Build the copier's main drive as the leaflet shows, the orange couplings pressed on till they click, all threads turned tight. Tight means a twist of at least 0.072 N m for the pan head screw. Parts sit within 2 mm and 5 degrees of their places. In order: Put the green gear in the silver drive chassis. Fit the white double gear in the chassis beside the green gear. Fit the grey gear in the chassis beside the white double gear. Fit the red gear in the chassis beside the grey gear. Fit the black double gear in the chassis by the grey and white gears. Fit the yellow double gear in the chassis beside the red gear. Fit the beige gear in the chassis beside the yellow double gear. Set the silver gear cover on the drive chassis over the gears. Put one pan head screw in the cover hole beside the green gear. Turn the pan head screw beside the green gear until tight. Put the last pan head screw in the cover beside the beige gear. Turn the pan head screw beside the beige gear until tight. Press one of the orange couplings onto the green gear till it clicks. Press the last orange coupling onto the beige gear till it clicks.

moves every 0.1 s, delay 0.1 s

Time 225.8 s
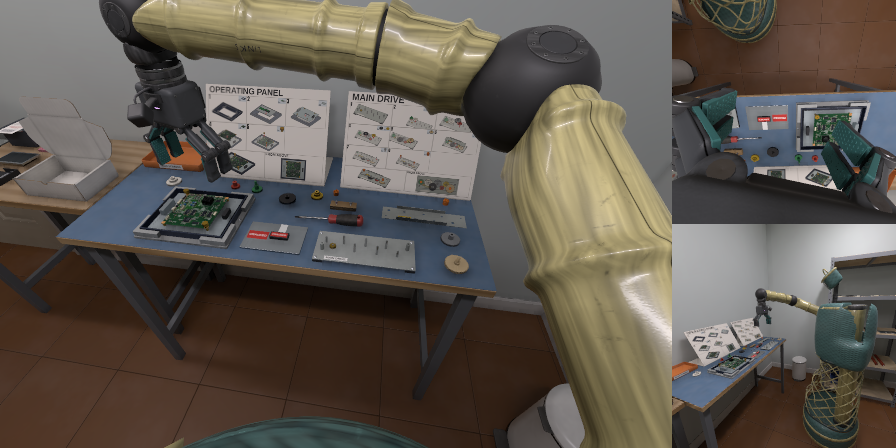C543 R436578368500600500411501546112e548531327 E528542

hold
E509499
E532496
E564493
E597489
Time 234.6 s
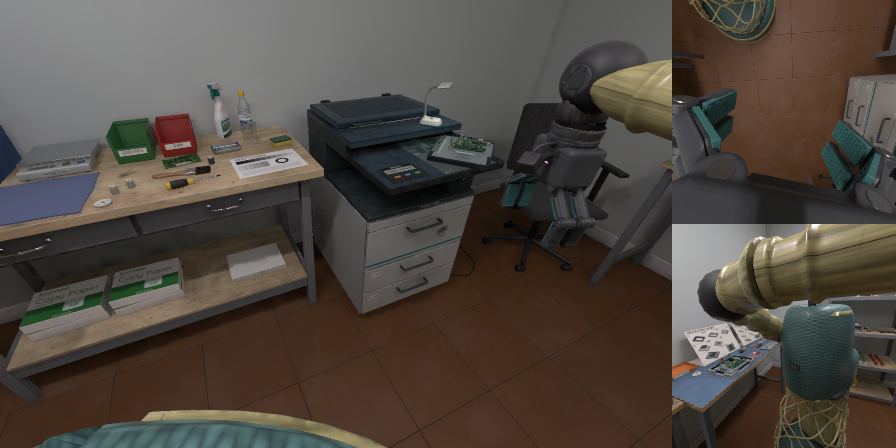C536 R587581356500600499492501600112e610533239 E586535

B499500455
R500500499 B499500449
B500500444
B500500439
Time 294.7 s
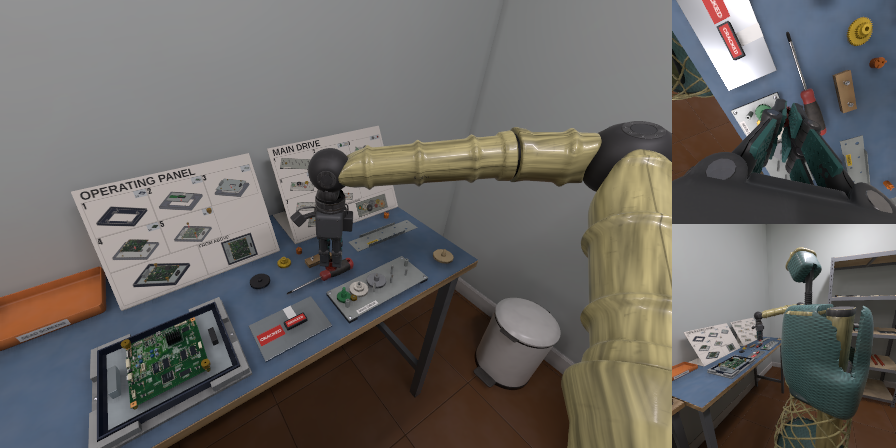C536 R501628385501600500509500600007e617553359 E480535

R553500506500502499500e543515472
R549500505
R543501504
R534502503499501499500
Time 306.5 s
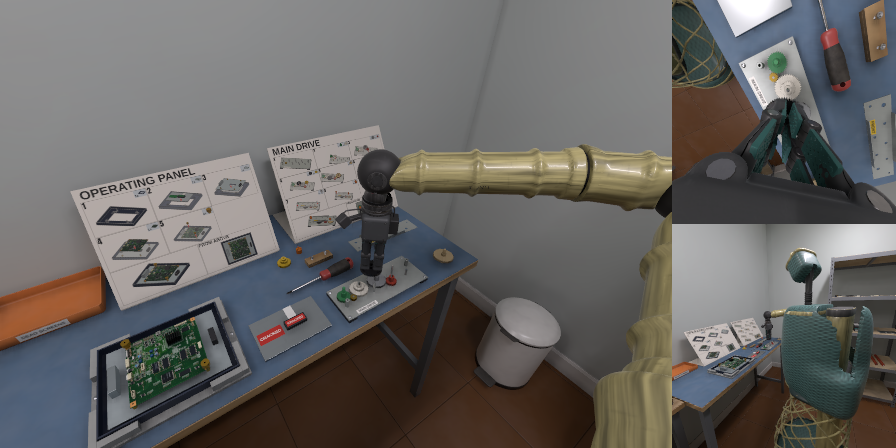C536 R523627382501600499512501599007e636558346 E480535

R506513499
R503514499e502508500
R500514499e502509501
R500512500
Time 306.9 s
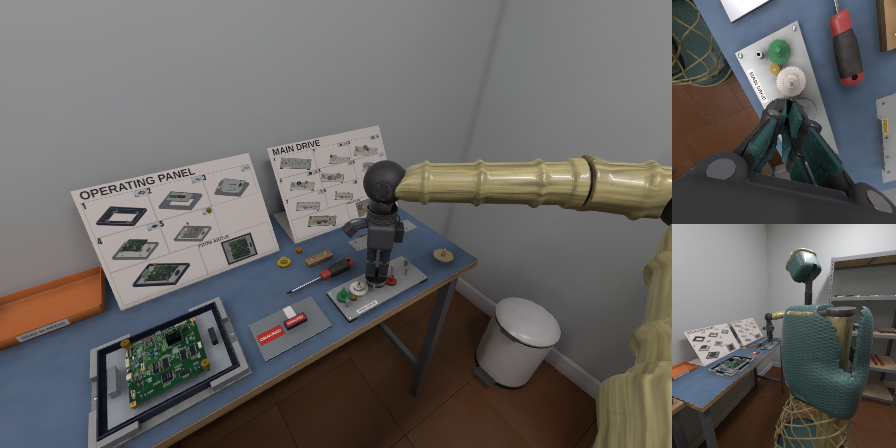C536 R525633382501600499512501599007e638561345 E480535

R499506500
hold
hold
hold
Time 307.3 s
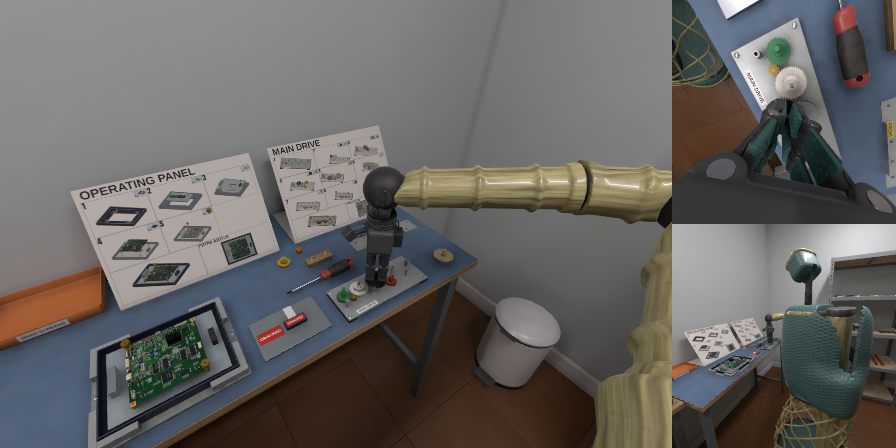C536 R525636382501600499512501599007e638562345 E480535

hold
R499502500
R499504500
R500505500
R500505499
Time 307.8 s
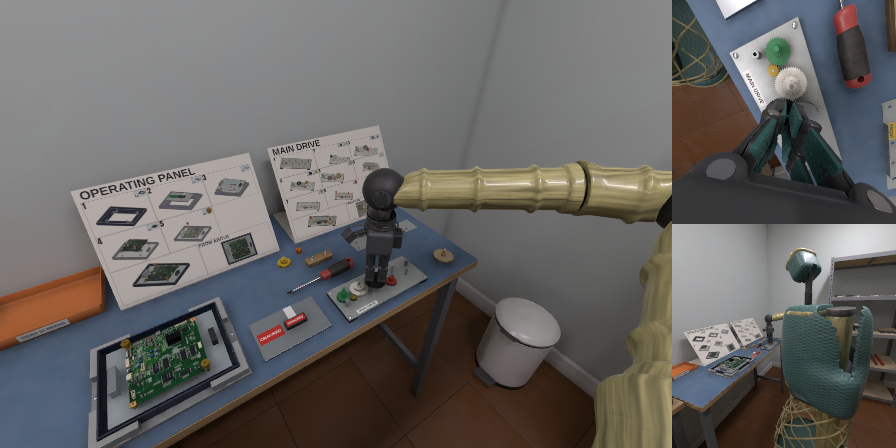C536 R525637382501600499512501599007e638562345 E480535

R500505499
R500504500
R500502500
hold
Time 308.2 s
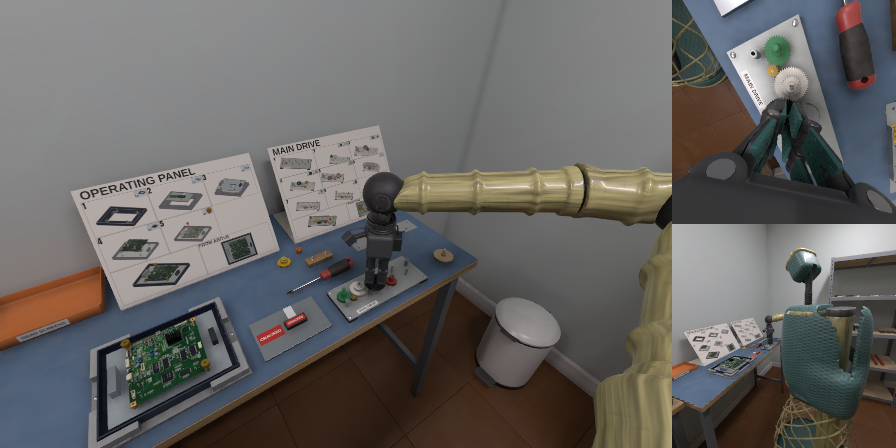C536 R525639382501600499512501599007e638563345 E480535

R500500499
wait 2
R500506499
R500512500500500500500
R500513500
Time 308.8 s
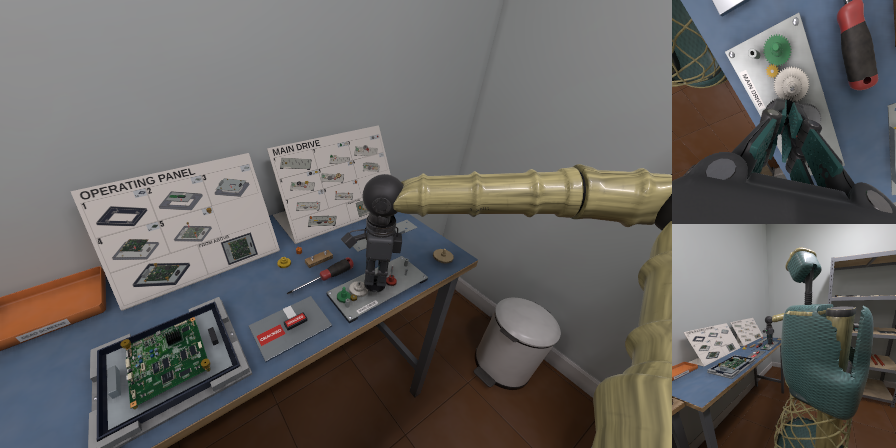C536 R525641382501600499512501599007e638563346 E480535

R500511500
R500506500
hold
hold
R500502500500500500510
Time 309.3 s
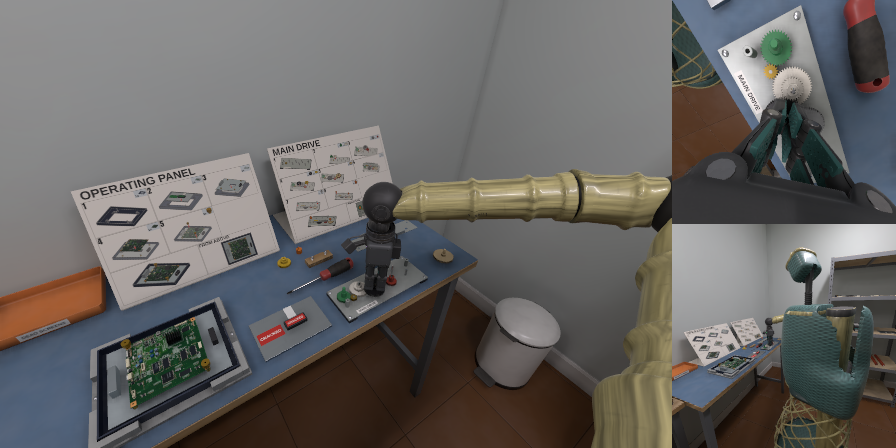C536 R525644382501600499512501599007e638565346 E480535

R500502500500500500507
hold
hold
hold
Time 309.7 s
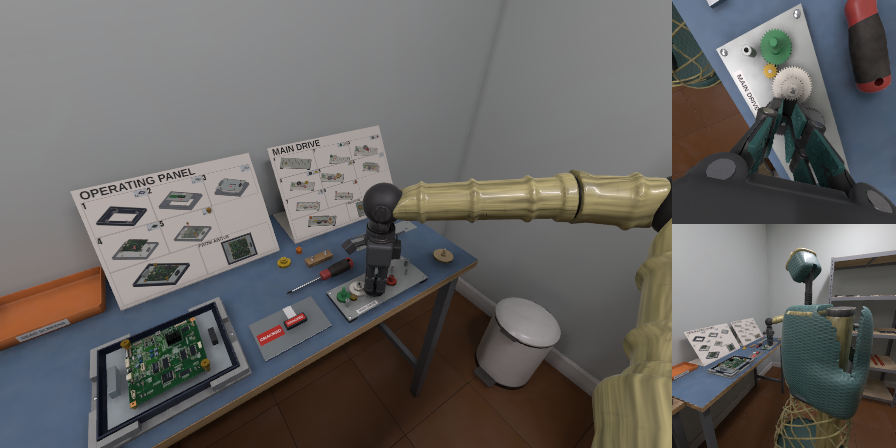C536 R525645382501600499512501599015e638565346 E480535

hold
hold
R499490499
R498480500500500500540
R491468503500500500540
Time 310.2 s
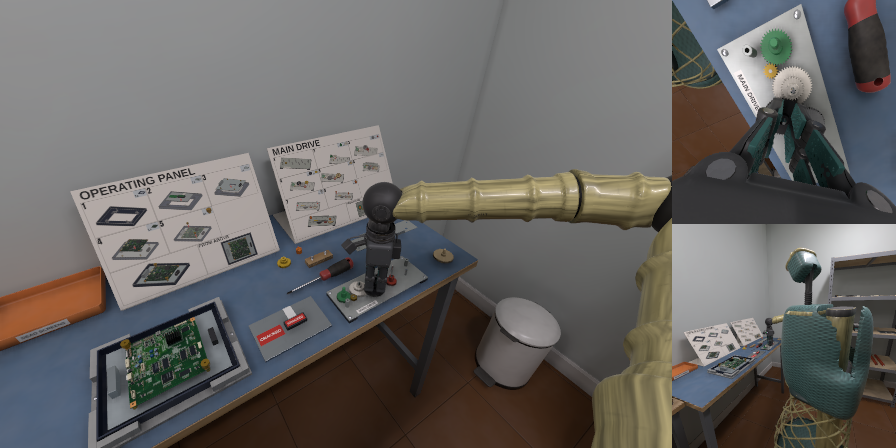C536 R525643381501600499512501599015e638564346 E480535

R482463507500500500540
R467473514500500499520e471485521
R455489520
R450498523
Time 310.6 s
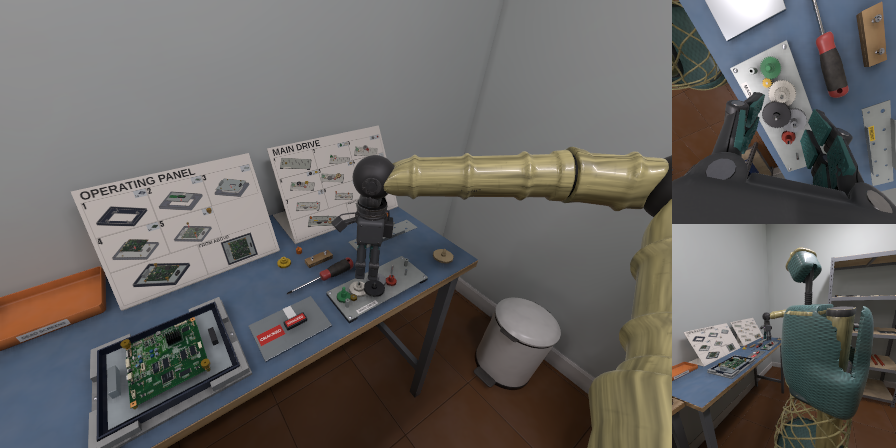C536 R517630385501600499512501599061e631558351 E480535

R450499522
R450499521
R449500522501500501500
R448500523e450499522
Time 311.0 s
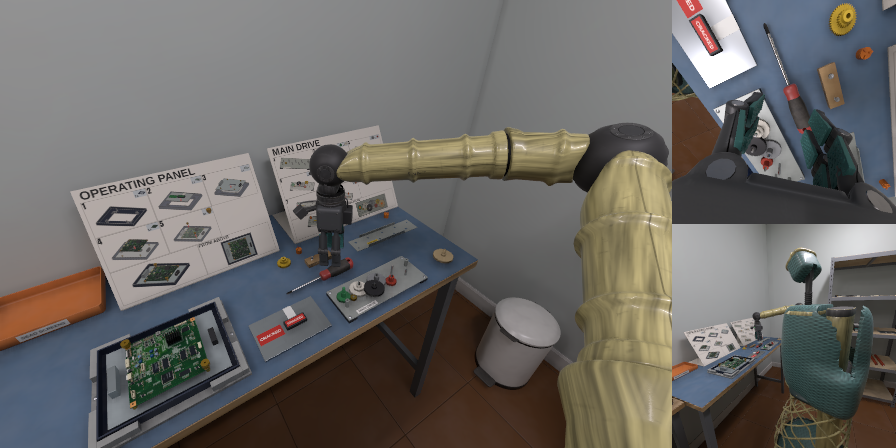C536 R495629395502600498512501599061e609553363 E480535

R449500522
R454500519
R460500517
R471503513
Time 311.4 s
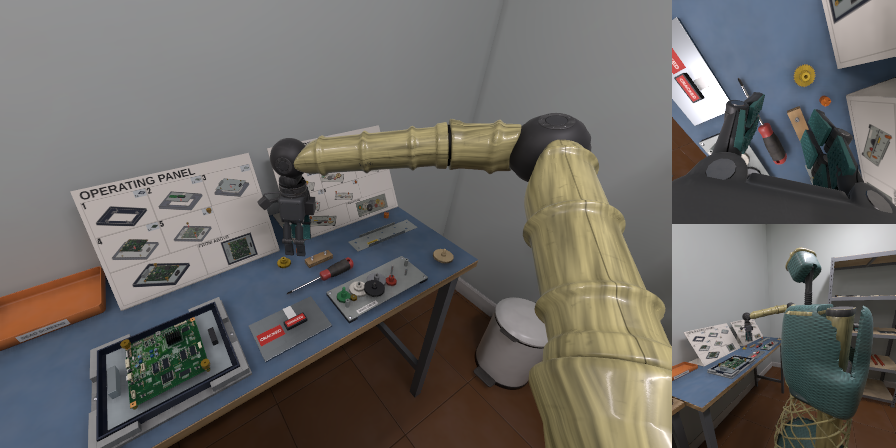C536 R474630404502600498512501599061e587552371 E480535

R480506509
R487509506
R492512504
R495514502
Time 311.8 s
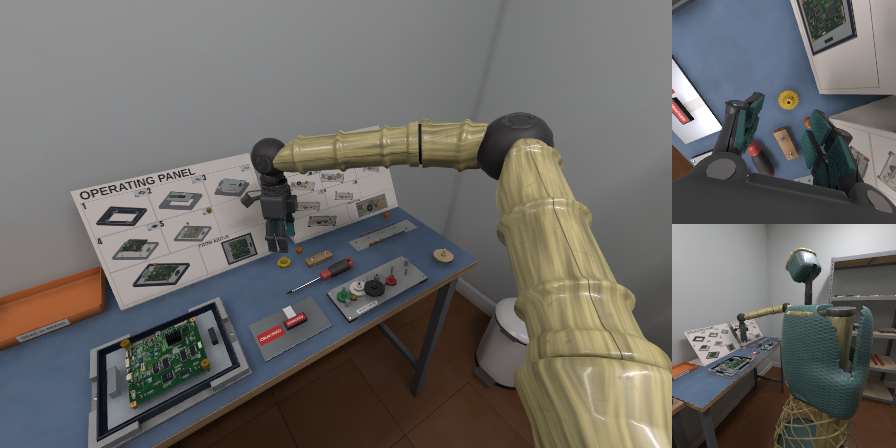C536 R464632409501600499512501599061e576553374 E480535

R497515501
R499514500
R500512500
R501506500
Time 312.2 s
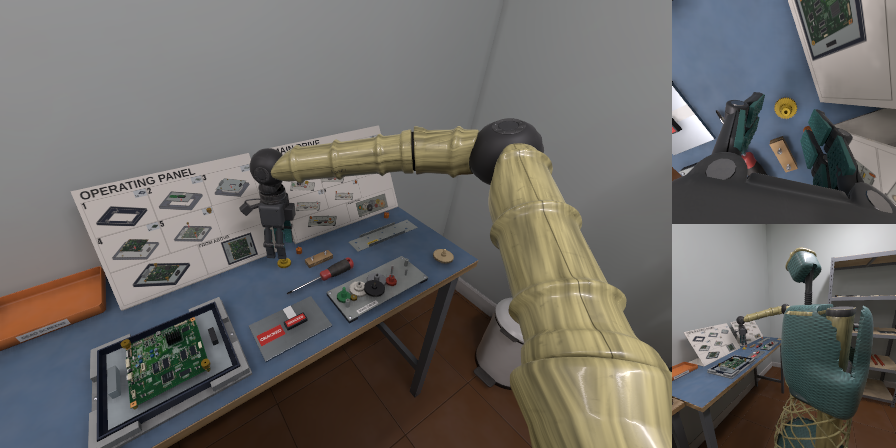C536 R462638409501600499512501599061e574556375 E480535

hold
hold
R500500500
hold
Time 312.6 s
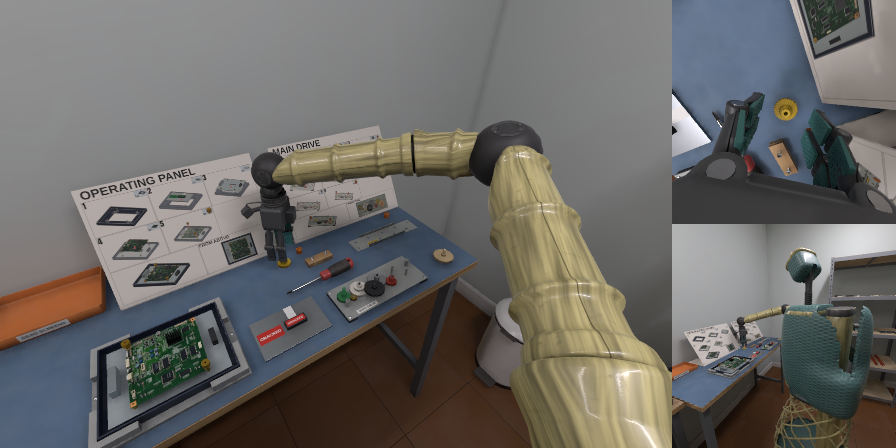C536 R462640410501600499512501599061e575557376 E480535

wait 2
R501504500500500500464
R502508501
R501513502
R500515501
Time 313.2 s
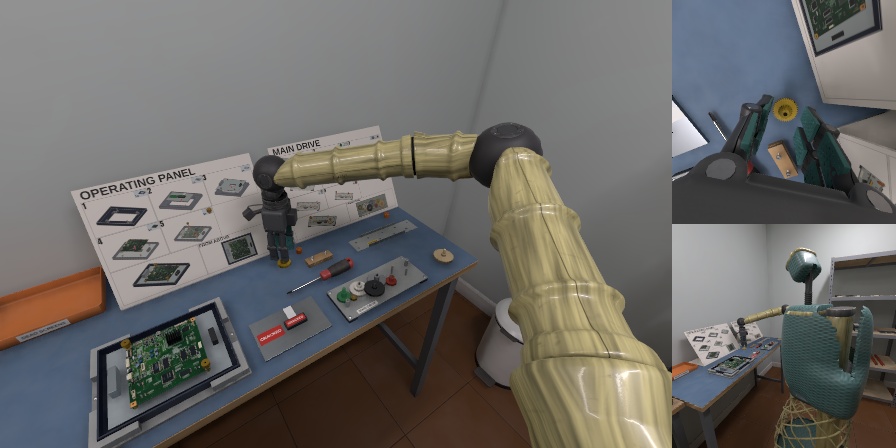C536 R463643410501600499512501599028e575558376 E480535

R500512500
R500507500e501507501
R500503499
hold
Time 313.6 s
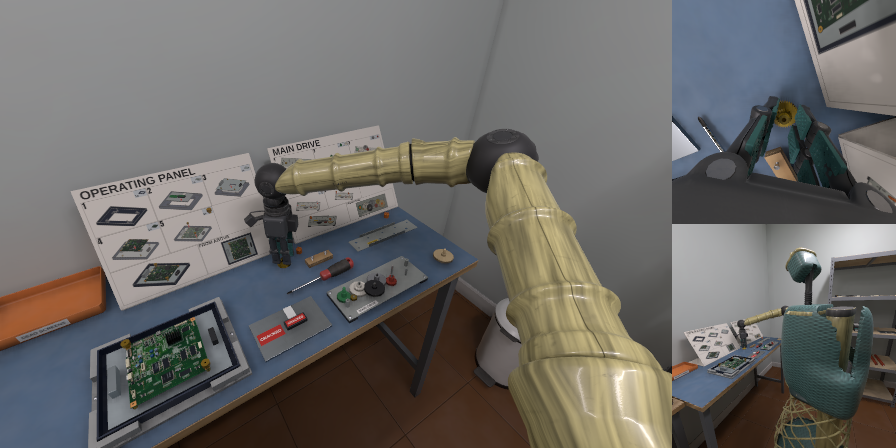C536 R463647410501600499512501599025e574560376 E480535

hold
R500500500500500500476
hold
hold
hold
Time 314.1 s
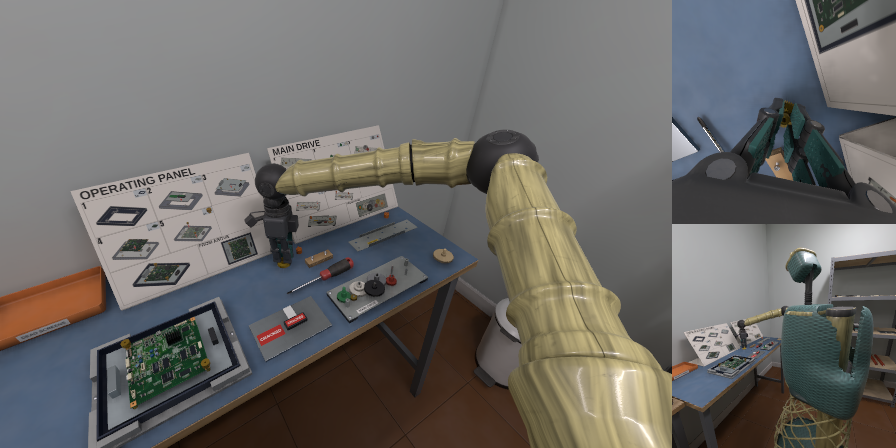C536 R463647410501600499512501599008e575561376 E480535

hold
hold
R499491499
R500480499
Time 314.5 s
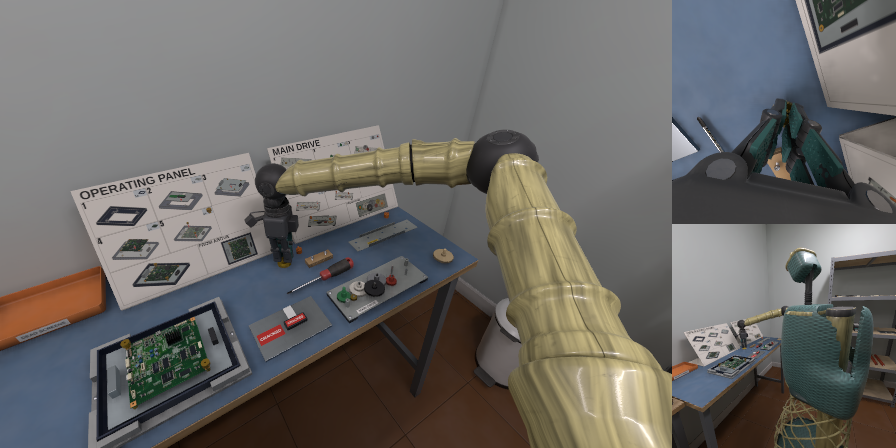C536 R463647410501600499512501599008e575561376 E480535

R502466499
R506457498
R520461496
R536472494
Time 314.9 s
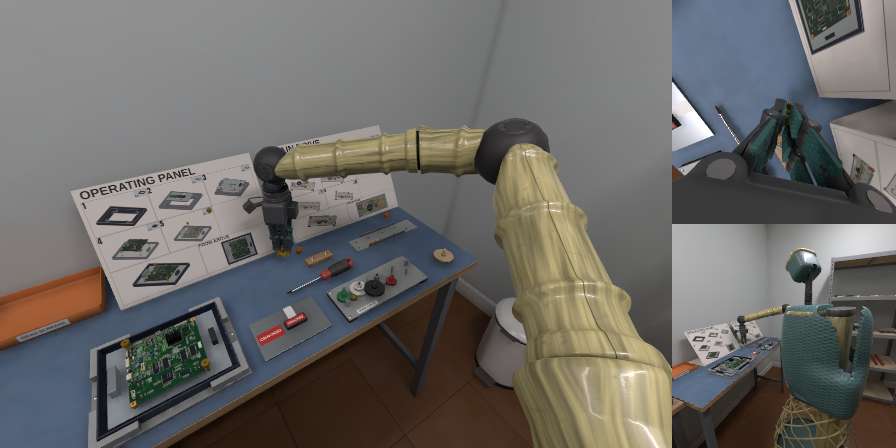C536 R464634410501600500512500599007e577554375 E480535

R548485492
R553496491e551504484
R553500491
R553501491
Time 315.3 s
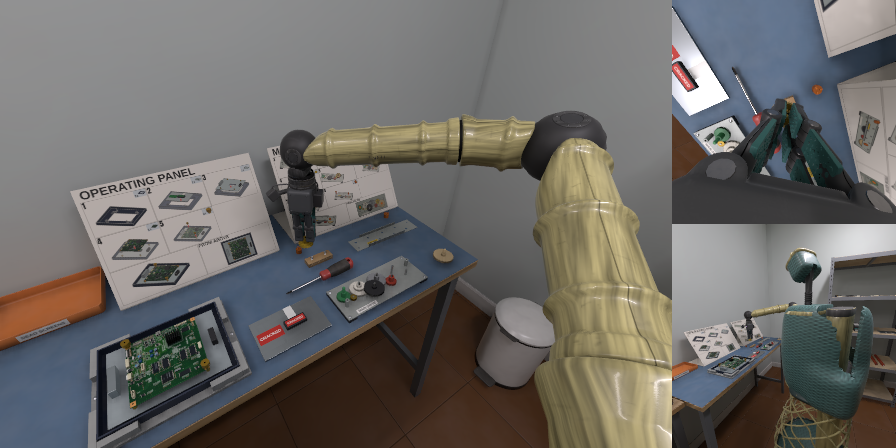C536 R483626407500600500512500599007e596552368 E480535

R553501490
R554501490
R554500491
R553501491e544513473
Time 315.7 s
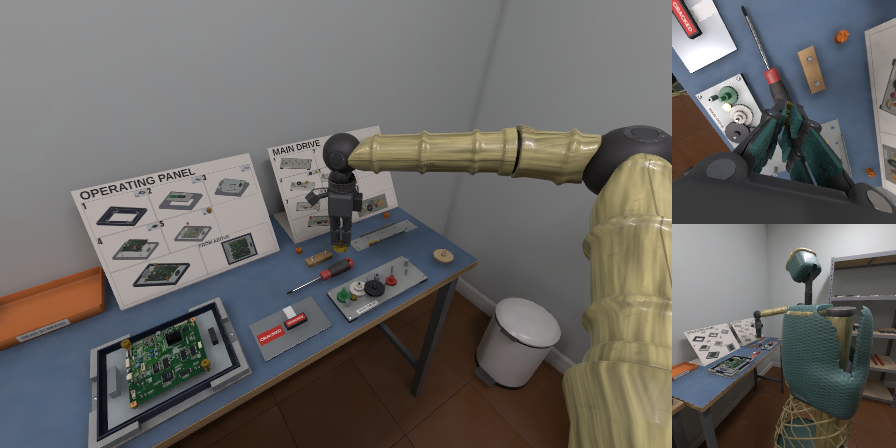C536 R507626403500600500512500599007e618554358 E480535

R550501491e540514473
R546501492e536512473
R537501494
R527503495
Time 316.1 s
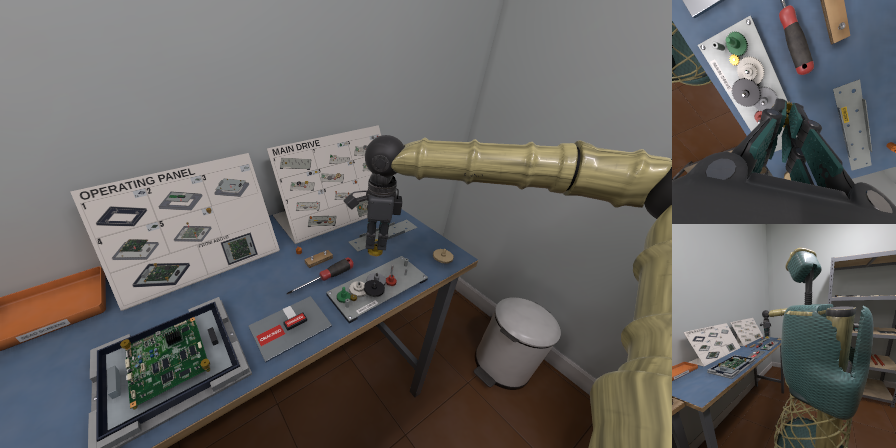C536 R529626399500600499512501599007e636560346 E480535

R517507497
R511510498
R506512498
R503514499
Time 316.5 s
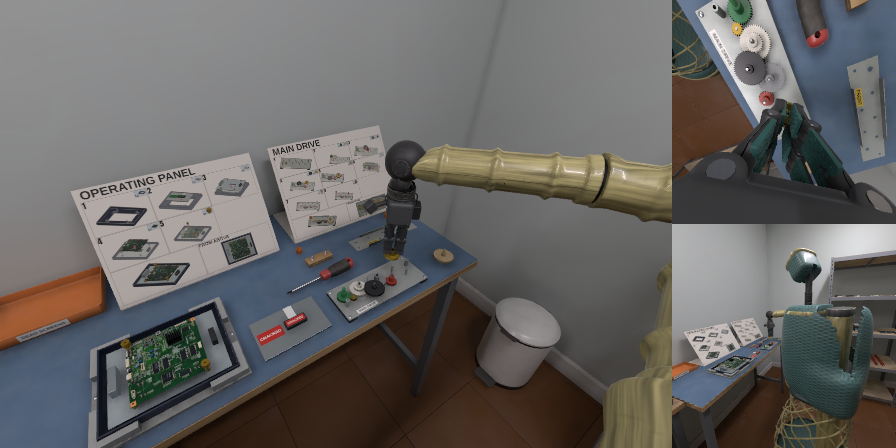C536 R538629398501600499512501599007e643563341 E480535

R501514499
R500514499
R499511500
R499507500
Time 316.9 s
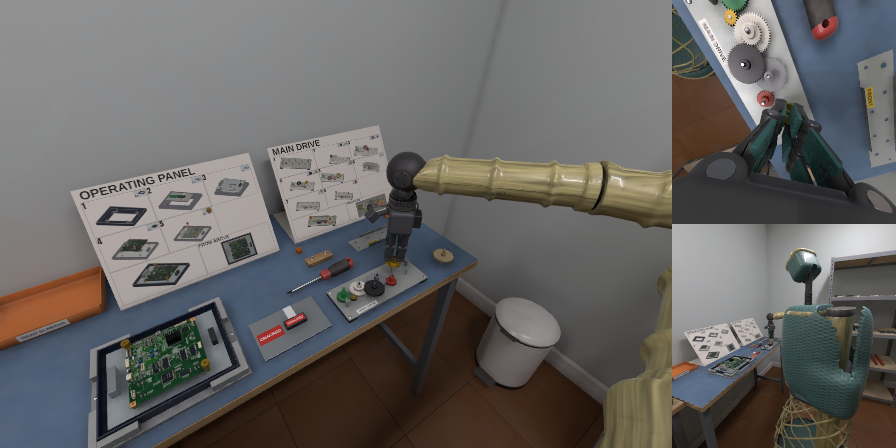C536 R539635398501600499512501599007e643564340 E480535

R499506500
R500506500
R500504500
hold
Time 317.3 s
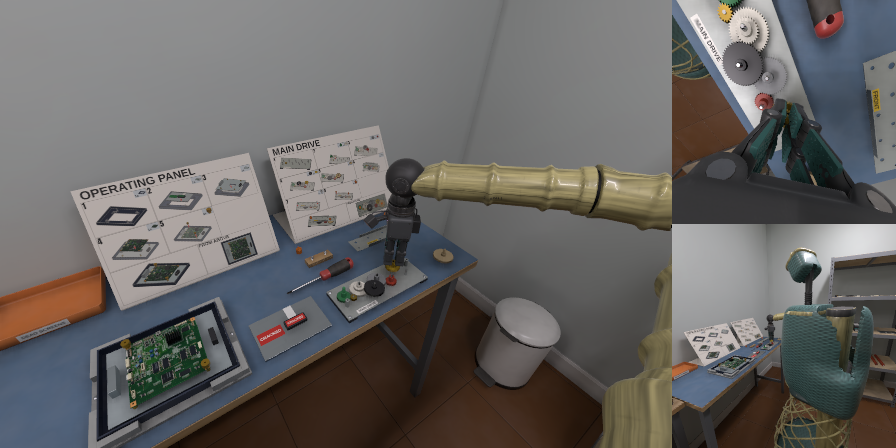C536 R539639398501600499512501599007e643565341 E480535

hold
hold
hold
R499505500
R499511500
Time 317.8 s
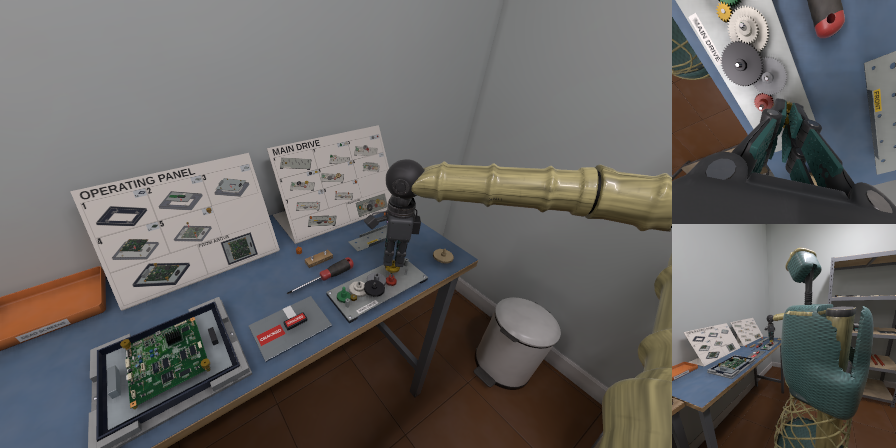C536 R539639398501600499512501599007e643565341 E480535

R500514500
R500512500
R500506500
hold
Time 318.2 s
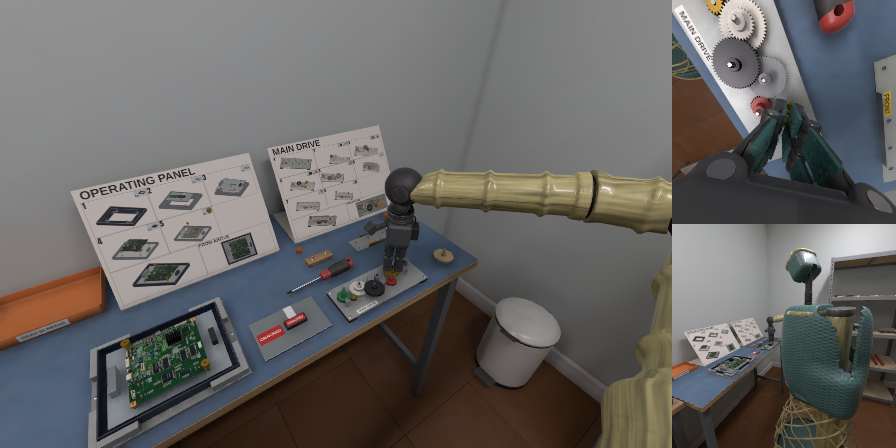C536 R539644398501600499512501599007e643566342 E480535

hold
R500501500500500500510
R500501500500500500507
hold
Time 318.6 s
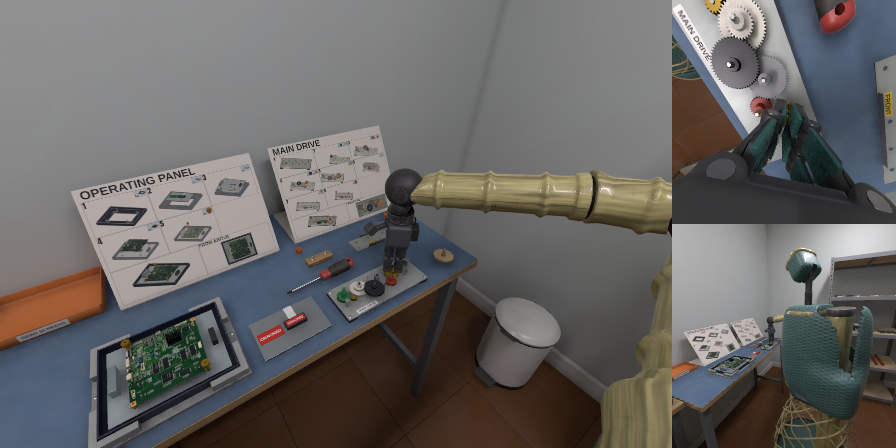C536 R539644398501600499512501599011e643566342 E480535

hold
hold
hold
hold
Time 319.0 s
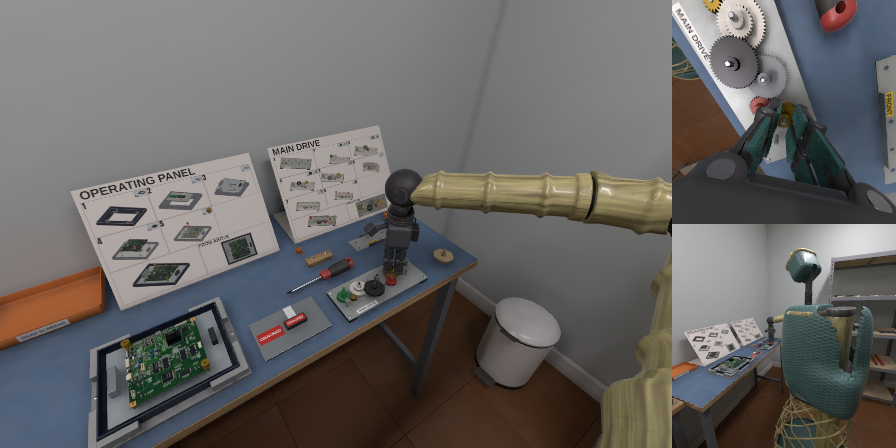C536 R539645398501600499512501599017e643567342 E480535

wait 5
R499499499
hold
hold
hold
R499491500
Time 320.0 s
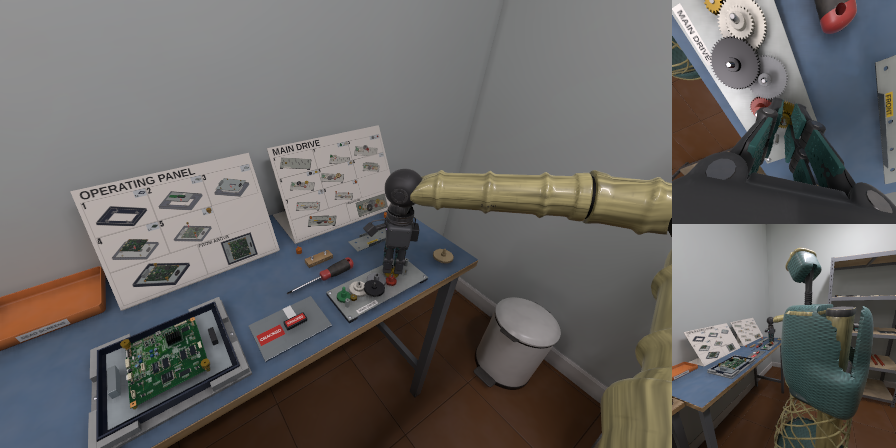C536 R539644397501600499512501599015e643566341 E480535

R501481500500500500540
R507469503500500500540e505497494
R516464507500500500540
R530474513500500500527
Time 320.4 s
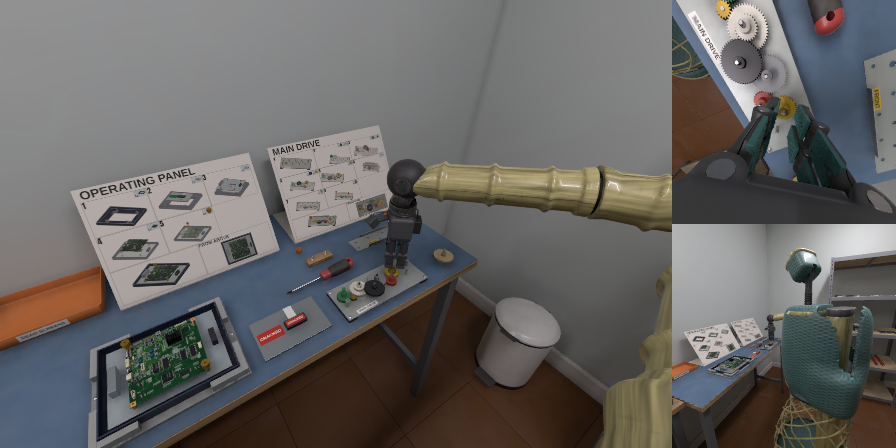C536 R540637398501600499512501599033e644565340 E480535

R542488519
R548497522
R548500522
R544500520
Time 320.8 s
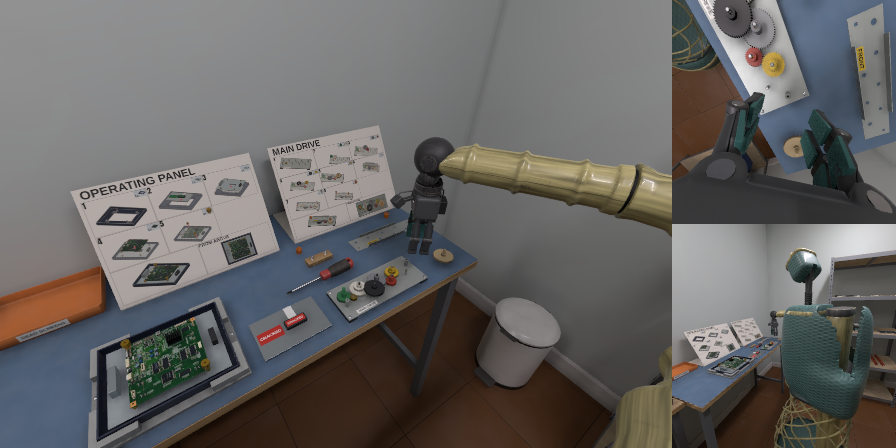C536 R557629406500600499512501599060e651567332 E480535

R538500518
R530503513
R521506509
R513509506
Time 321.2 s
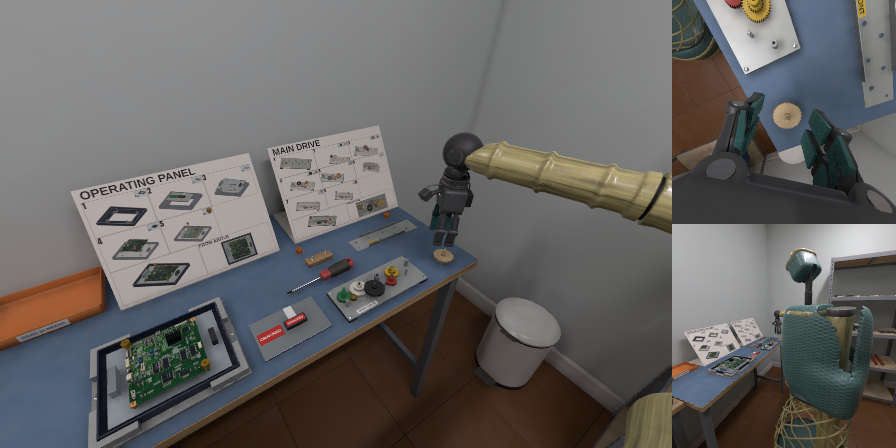C536 R574630414500600498512502599060e656570326 E480535

R507512504
R504513502
R502514500
R500513500
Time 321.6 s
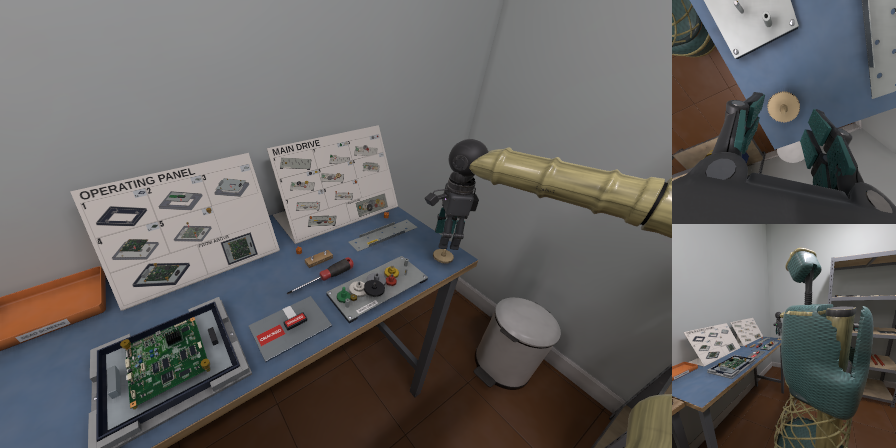C536 R578635416500600499512501599060e657571326 E480535

R498511500
R498506500
hold
hold
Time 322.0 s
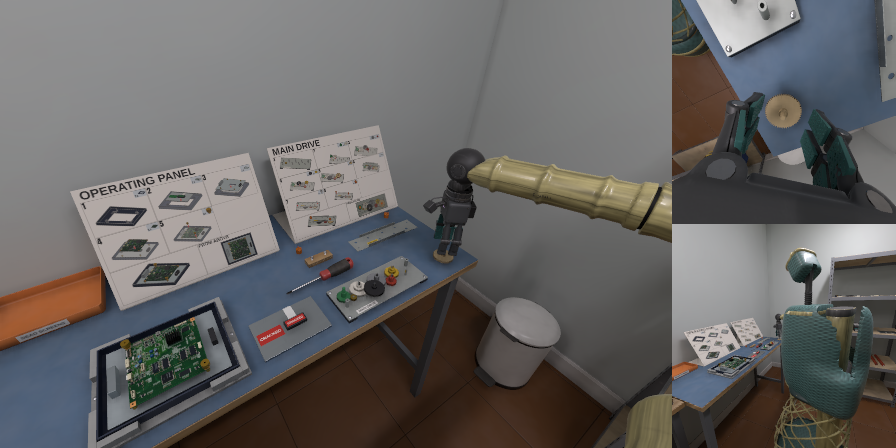C536 R578640416501600499512501599060e657572326 E480535

hold
hold
R501503499500500499464
R503508498
R502513498
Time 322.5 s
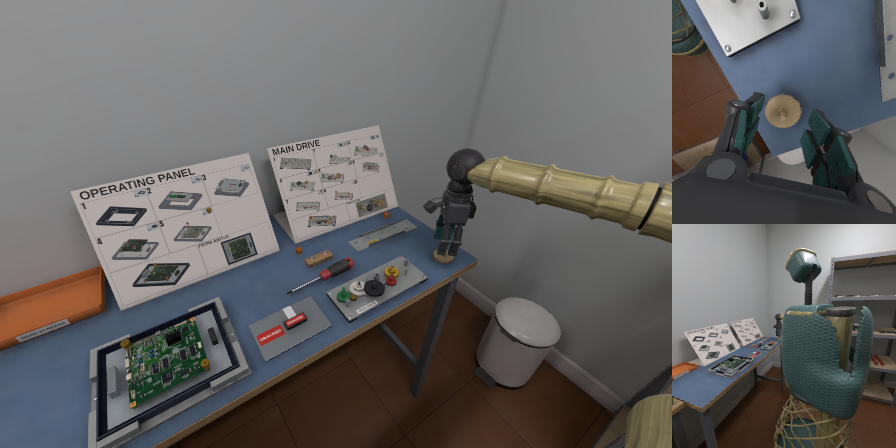C536 R579641416501600499512501599054e657572326 E480535

R501515499
R500512499
R499508499e501507500
Re501504499
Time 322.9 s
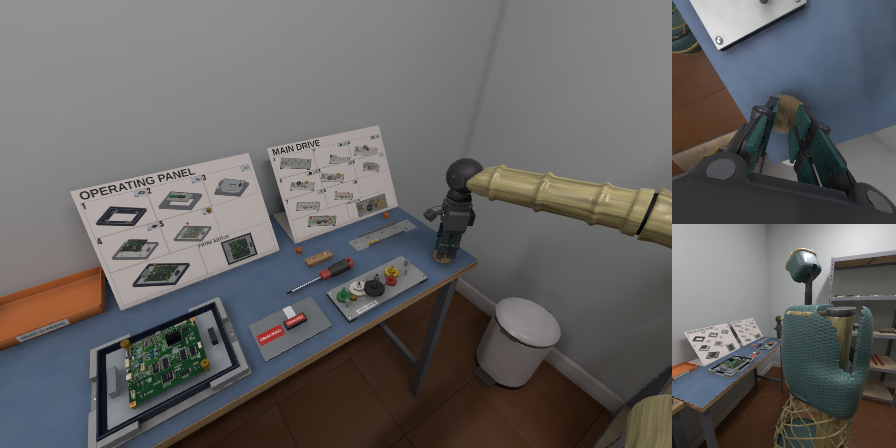C536 R579647415501600499512501599024e657573326 E480535

R501501499
hold
R500499500500500500476
R498500500
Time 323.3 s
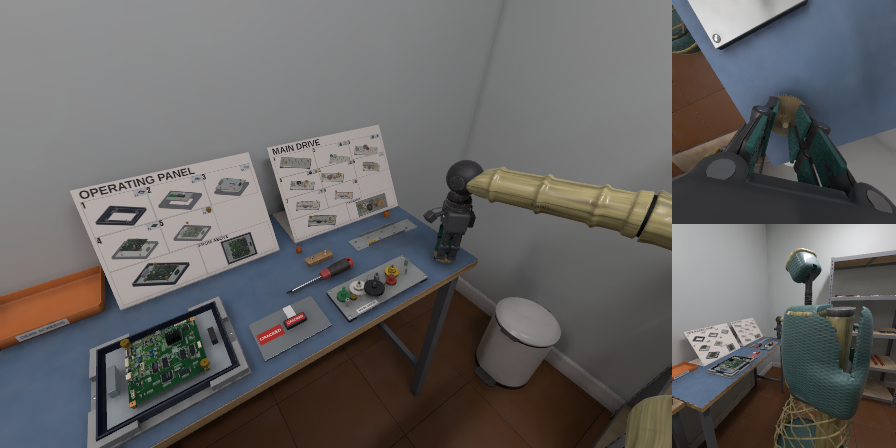C536 R580647415501600499512501599024e657574326 E480535

hold
hold
hold
hold
R500491500
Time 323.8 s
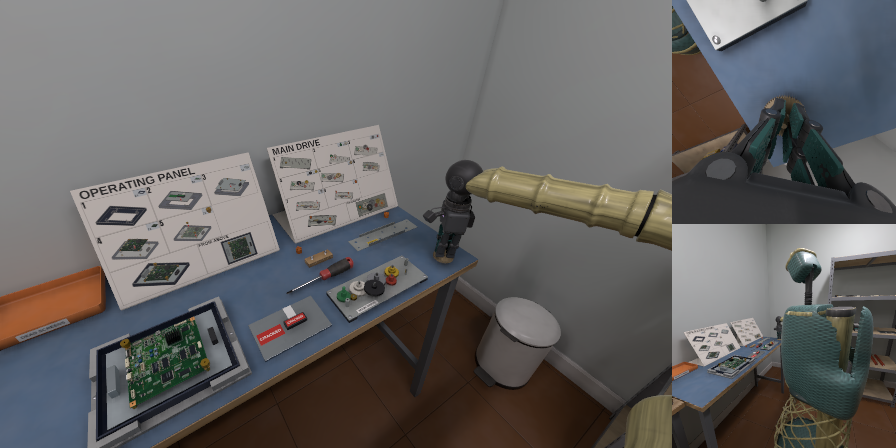C536 R579647416501600499512501599009e657574326 E480535

R499480499
R497465498
R493455495
R480460488500500500500
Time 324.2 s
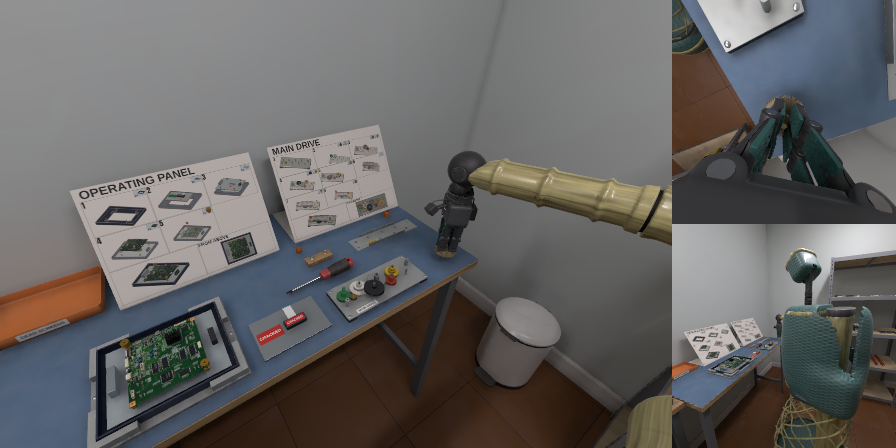C536 R579639415501600499512501599009e657572325 E480535

R466472480
R458486474
R456495472e490494512
R460500475e491498512
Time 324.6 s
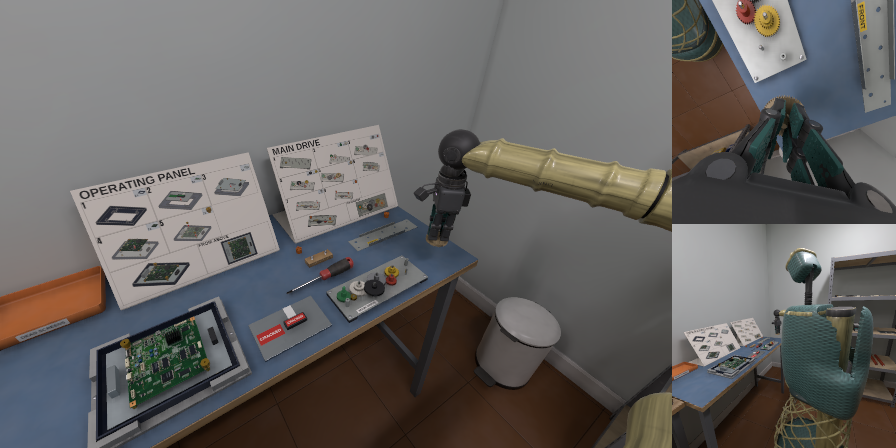C536 R566626407501600500512500599009e655568327 E480535

R466502480e491495511
R476506485e493495508
R483508490e494499507
R489511494e496502505
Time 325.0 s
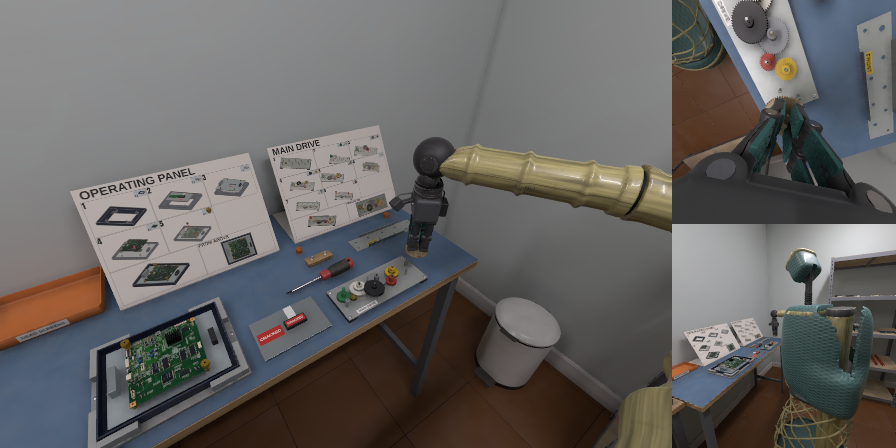C536 R552628398502600500512500599009e651566332 E480535

R493513496
R496514497
R497514499
R498513500
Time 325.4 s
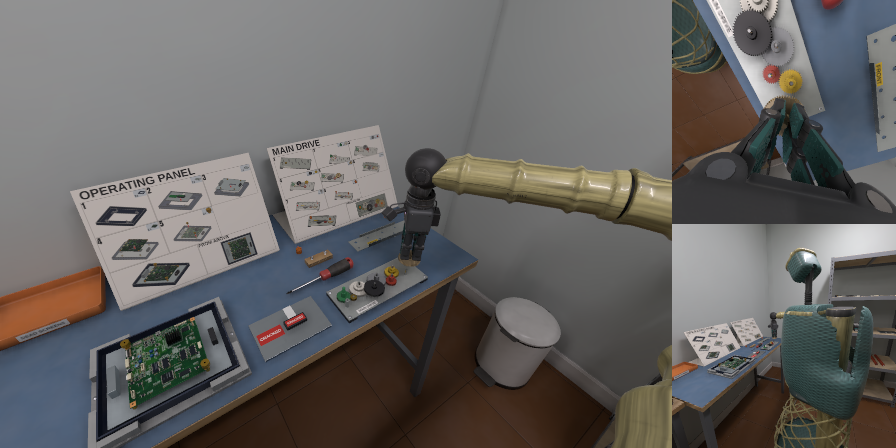C536 R549633396501600499512501599009e650567334 E480535

R499511500
R500507499
hold
hold
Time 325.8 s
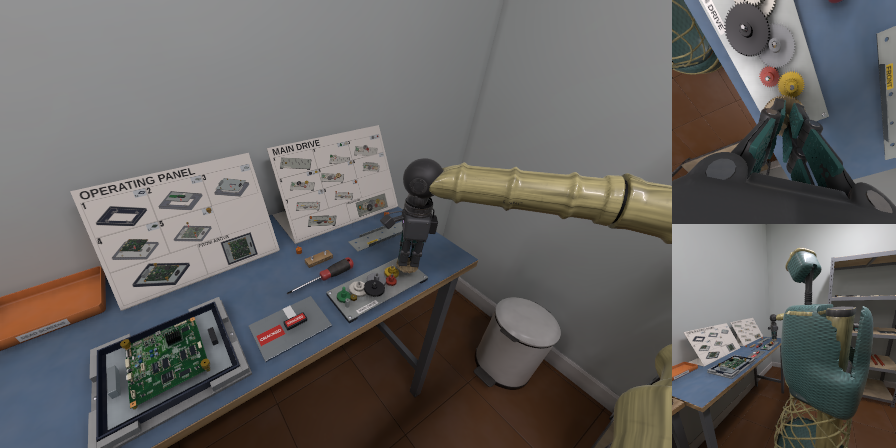C536 R548638396501600499512501599009e650568334 E480535

R500499499
hold
hold
hold
R499501500
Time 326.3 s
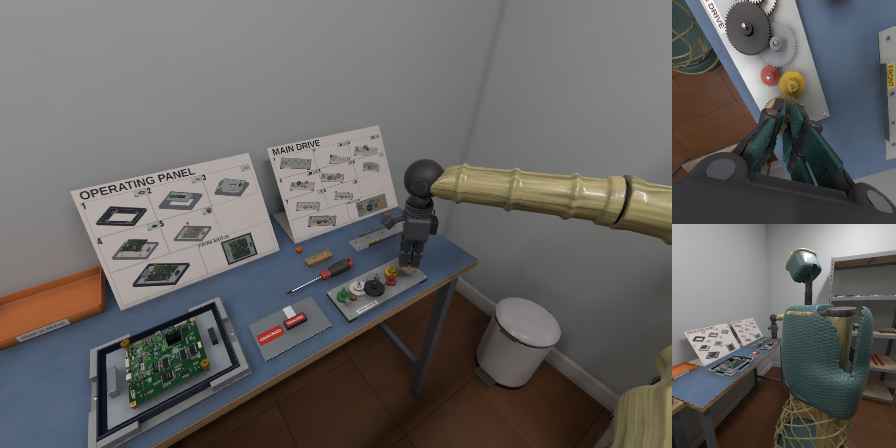C536 R549638396501600499512501599009e650568334 E480535

R499503500
R500505500
R499505500
R499504500
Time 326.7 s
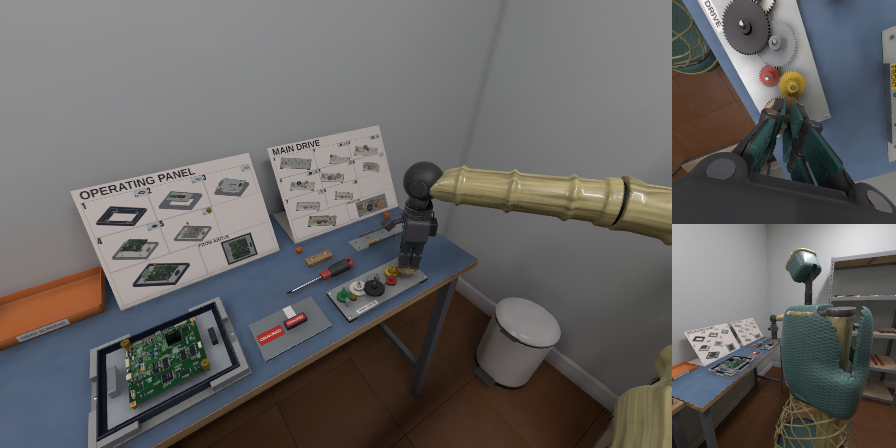C536 R548640396501600499512501599009e650568334 E480535

R500505500
hold
hold
hold
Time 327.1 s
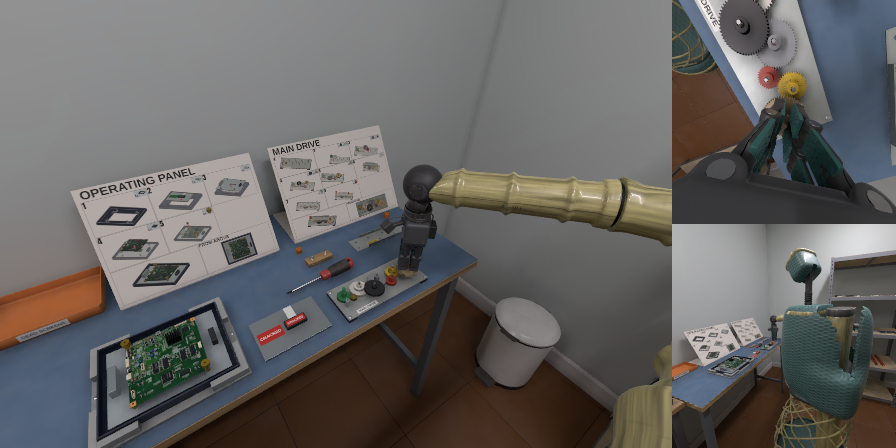C536 R548641396501600499512501599009e650569334 E480535

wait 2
R500503500
R500506500
R500507500
R500506500
hold
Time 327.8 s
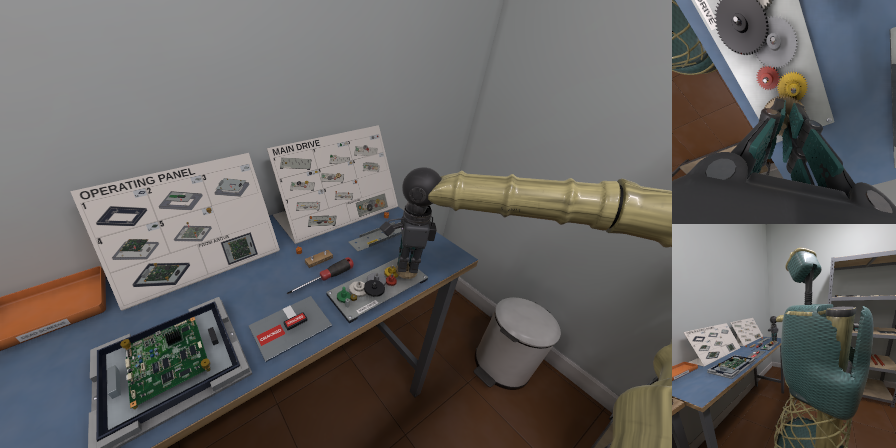C536 R548643396501600499512501599009e650569335 E480535

R499501500
hold
hold
R500500499500500500510
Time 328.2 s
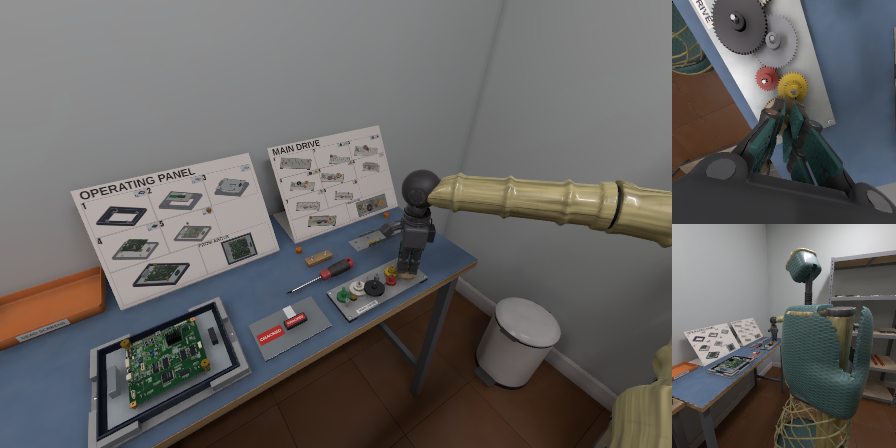C536 R548644396501600499512501599009e649569335 E480535

R500500499500500500508
hold
hold
hold
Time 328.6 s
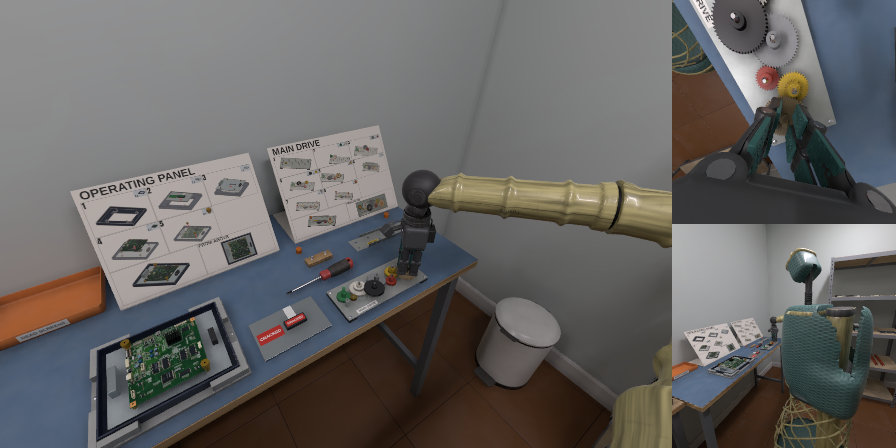C536 R548645396501600499512501599018e649569335 E480535

hold
R499492500
R499482501
R498470506
R497464513500499500540
